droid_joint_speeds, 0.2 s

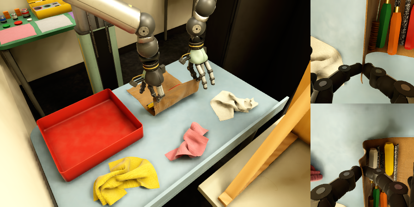R joints 75 13 -110 68 -56 -9 -34, 584 -58 108, 11 7 -99, -99 1 -11, 0, tips 0 -9 145, 23 84 143, 0 6 148, -23 77 145. L joints 63 28 -89 75 -62 -26 128, 590 166 107, 18 0 -98, -98 3 -18, 0, tips 0 9 144, 23 -78 145, 0 -6 145, -23 -77 145. Torso joints 915. Base. Camera 1103 -440 714, -58 41 -70, 60 80 -2

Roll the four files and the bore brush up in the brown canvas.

[0.01, -0.03, 0.02, 0.00, -0.11, 0.04, 0.06, 1.00, 0.000, 0.000, 0.000, 0.000, 0.000, 0.000, 0.000, 0.000, 0.000, 0.000, 0.000, 0.000, 0.01, 0.01, 0.02, 0.04, -0.11, 0.04, 0.05, 1.00, 0.000, 0.000, 0.000, 0.000, 0.000, 0.000, 0.000, 0.000, 0.000, 0.000, 0.000, 0.000, 0.000, 0.000, 0.000, 0.00]
